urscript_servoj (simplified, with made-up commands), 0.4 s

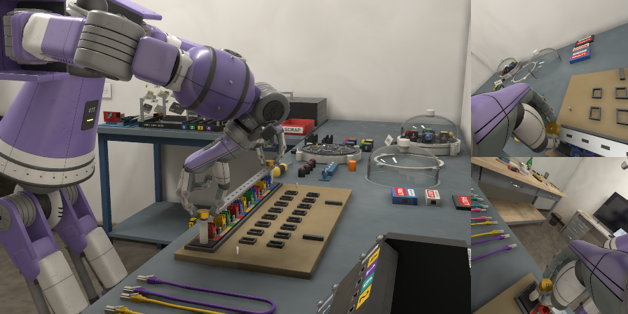R joints 109 33 -110 79 108 -106 -158, 435 -225 88, -5 -2 -100, -92 -39 5, 20, tips 15 29 125, 23 64 125, 6 63 125, -10 40 66. L joints 88 54 -90 128 32 -103 116, 435 223 87, 5 3 -100, -73 -68 -5, 20, tips 14 -29 125, 23 -64 125, 6 -63 126, -10 -40 66. Torso joints 471. Base. Camera 797 -1075 384, -32 92 -21, 94 33 0
right: servoj([1.9073, 0.5775, -1.9239, 1.3866, 1.8800, -1.8505, -2.7545])
right: rq_move(201)
right: set_thumb([0.015, 0.029, 0.125])
right: set_index([0.023, 0.064, 0.125])
right: set_middle([0.006, 0.063, 0.125])
right: set_ring([-0.010, 0.040, 0.066])
left: servoj([1.5280, 0.9386, -1.5621, 2.2362, 0.5560, -1.7931, 2.0329])
left: rq_move(202)
left: set_thumb([0.014, -0.029, 0.125])
left: set_index([0.023, -0.064, 0.125])
left: set_middle([0.006, -0.063, 0.126])
left: set_ring([-0.010, -0.040, 0.066])
set_torso([0.471])
set_base([0.000, 0.000, 0.0000])

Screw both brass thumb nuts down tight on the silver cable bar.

right: servoj([1.8863, 0.6275, -1.8902, 1.3174, 2.0129, -1.7959, -2.5433])
right: rq_move(247)
right: set_thumb([0.016, 0.042, 0.121])
right: set_index([0.023, 0.059, 0.124])
right: set_middle([0.006, 0.057, 0.123])
right: set_ring([-0.010, 0.040, 0.063])
left: servoj([1.5459, 1.0652, -1.6042, 2.2942, 0.4825, -1.5270, 1.7536])
left: rq_move(246)
left: set_thumb([0.016, -0.038, 0.122])
left: set_index([0.024, -0.060, 0.124])
left: set_middle([0.007, -0.058, 0.124])
left: set_ring([-0.010, -0.040, 0.065])
